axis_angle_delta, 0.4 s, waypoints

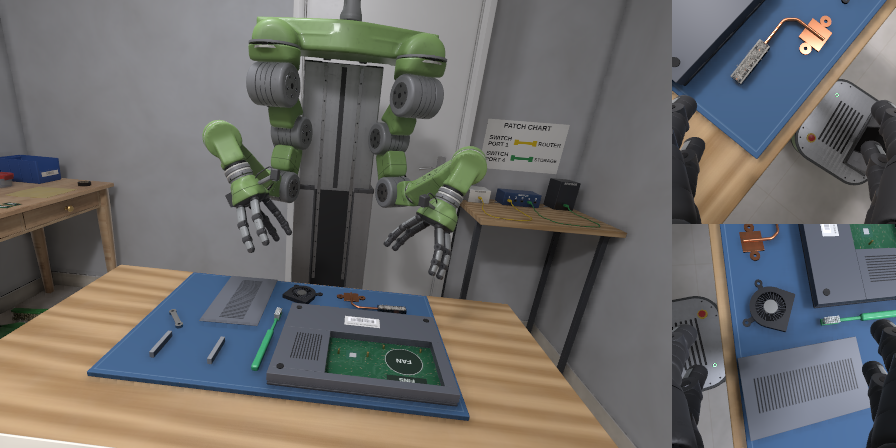R 351 -161 144, 29 49 -83, 95 -25 18, 126, tips 18 -74 147, 18 74 147, -18 74 147, -18 -74 147. L 350 179 113, 18 -45 -88, -85 -52 8, 126, tips 18 74 147, 18 -74 147, -18 -74 147, -18 74 147. Base. Camera 1090 -68 426, -95 7 -31, 5 100 7

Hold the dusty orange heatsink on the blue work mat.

right position: -0.3 -0.4 0.0; rotation: 0.80 -0.60 0.07 0.3
left position: -0.3 -0.4 0.2; rotation: 0.76 -0.65 0.06 0.3
base: -0.1 -0.1 0.0
